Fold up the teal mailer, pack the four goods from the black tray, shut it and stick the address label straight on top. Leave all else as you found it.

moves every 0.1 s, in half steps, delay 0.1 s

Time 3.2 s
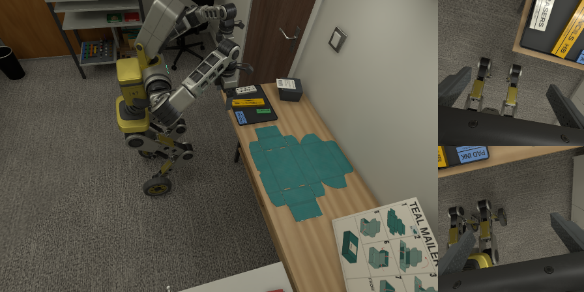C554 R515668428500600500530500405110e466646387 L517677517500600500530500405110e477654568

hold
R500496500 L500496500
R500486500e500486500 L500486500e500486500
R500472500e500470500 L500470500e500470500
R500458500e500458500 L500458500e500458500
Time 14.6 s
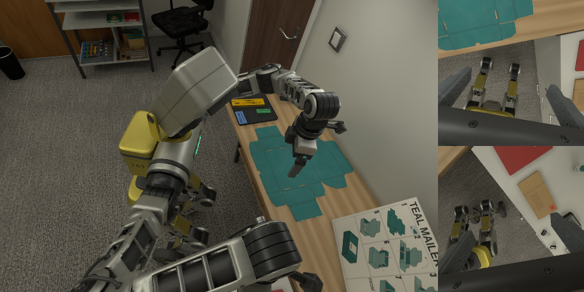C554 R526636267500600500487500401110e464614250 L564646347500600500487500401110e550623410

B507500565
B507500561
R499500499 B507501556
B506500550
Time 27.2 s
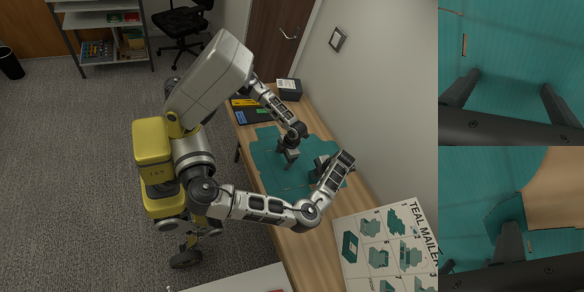C554 R618724373495598521526521406000e572666308 L588729396501600500527500404090e539661448

R499528516
R501518507503500500500
R500516506
R501512501
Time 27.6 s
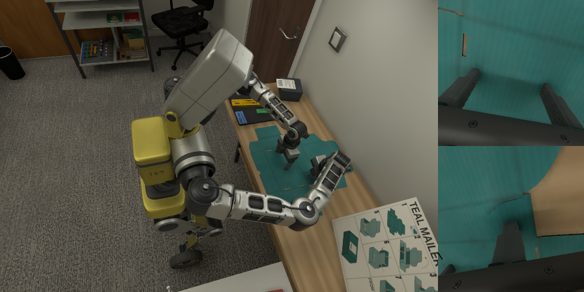C554 R617728375495597523525524406000e572669310 L588729396501600500527500404090e539661448

R506490486494500500500
R511466466486500497500
R519458443480500495500
R518468431479500496500
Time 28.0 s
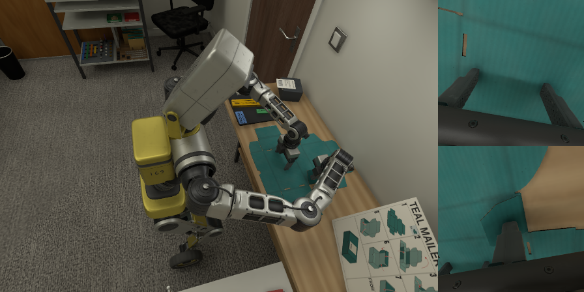C554 R619723370497599516526517405000e572666309 L588729396501600500527500404090e539661448

R503482417484500499500
R485490410490500499500
R475500405e475488408
R471508407494500500500
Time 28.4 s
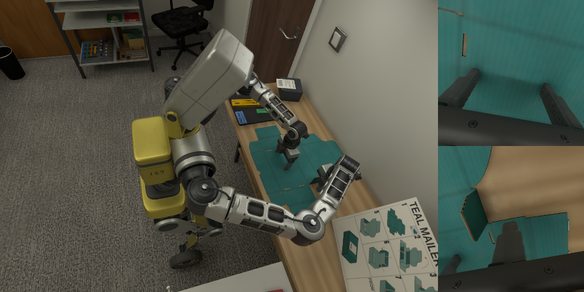C554 R617719352499600506526506404000e571662298 L588729396501600500527500404090e539661448

R467512408494500500500
R467514411494500500500
R469514417494500500500
R474514430494500500500
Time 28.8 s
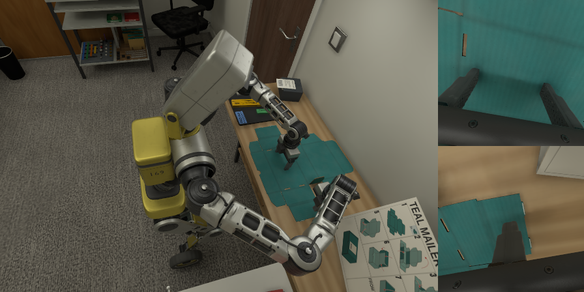C554 R609721330500600502526502403000e561662276 L588729396501600500527500404090e539661448

R484510459
hold
R503502500
hold
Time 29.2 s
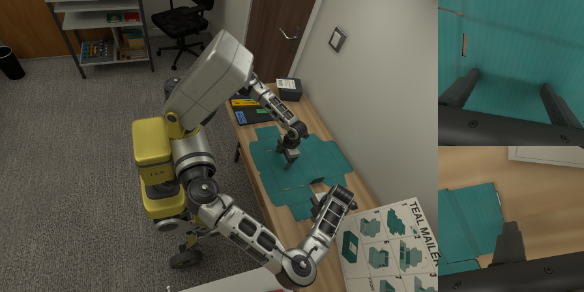C554 R607722325500600501526501403000e558662272 L588729396501600500527500404090e539661448

hold
hold
R504504501
R506504500
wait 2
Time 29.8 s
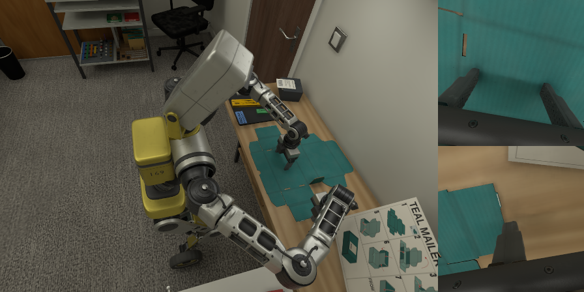C554 R607722325500600501526501403000e559662272 L588729396501600500527500404090e539661448

hold
R503520500
R504538499
R503540500
R501530504
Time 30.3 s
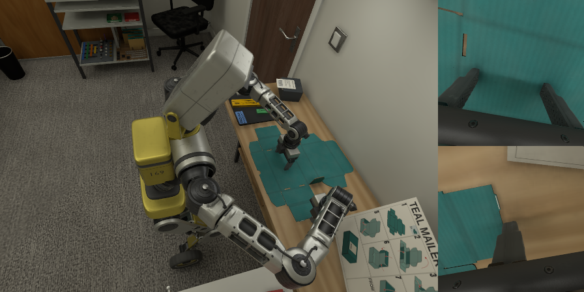C554 R608726325500600501526501403000e559663272 L588729396501600500527500404090e539661448

R500518511
R497506517
R497498517507498501500
R497490514516498504500
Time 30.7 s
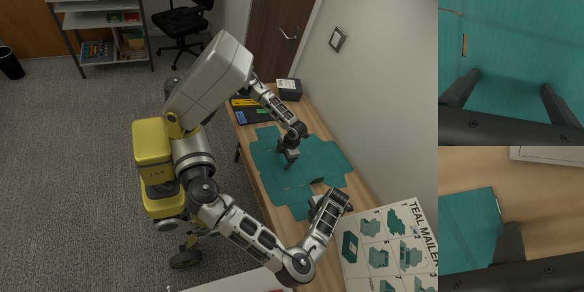C554 R607729326500600500526500403000e559665273 L588729396501600500527500404090e539661448

R499478516524498507500
R496470518528500508500e487488482
R496468524531500508500e486492483
R495468531528498508500e493496490
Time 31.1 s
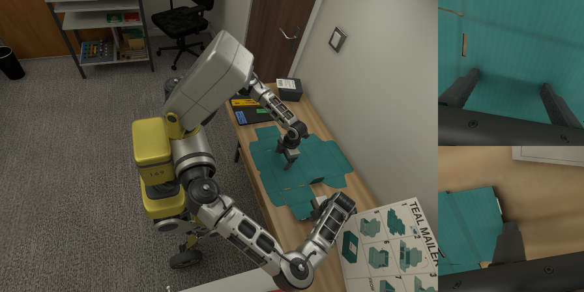C554 R607725327497599514525514404000e557664270 L588729396500600500527500404090e539661448

R491474544520498505500 Le501506496
R486482560509498503500e511502514
R481500577501498501500e523510531
R482518572494500500500e527512538
